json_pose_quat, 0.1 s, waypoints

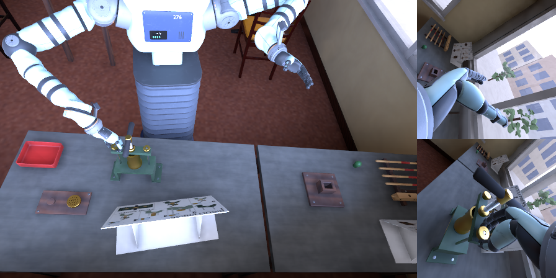R 420 -243 233, 0 -1 -100, 54 84 -1, 21, tips 6 23 104, 21 56 106, 5 56 106. L 457 362 617, 94 -28 17, -33 -88 35, 81, tips 13 10 103, 18 -89 104, 3 -89 105. Base. Camera 954 -74 1094, -52 21 -83, 18 98 13
{"right": {"position": [0.420, -0.243, 0.233], "rotation": [0.000, 0.282, 0.959, -0.007], "gripper": 0.021, "thumb": [0.006, 0.023, 0.104], "index": [0.021, 0.056, 0.106], "middle": [0.005, 0.056, 0.106]}, "left": {"position": [0.457, 0.362, 0.617], "rotation": [0.246, 0.643, 0.023, 0.724], "gripper": 0.081, "thumb": [0.013, 0.010, 0.103], "index": [0.018, -0.089, 0.104], "middle": [0.003, -0.089, 0.105]}, "base": [0.000, 0.000, 0.000]}

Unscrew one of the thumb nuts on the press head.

{"right": {"position": [0.419, -0.244, 0.233], "rotation": [0.000, -0.041, 0.999, -0.003], "gripper": 0.004, "thumb": [0.013, 0.042, 0.099], "index": [0.019, 0.044, 0.103], "middle": [0.005, 0.047, 0.102]}, "left": {"position": [0.456, 0.362, 0.617], "rotation": [0.246, 0.643, 0.022, 0.725]}}
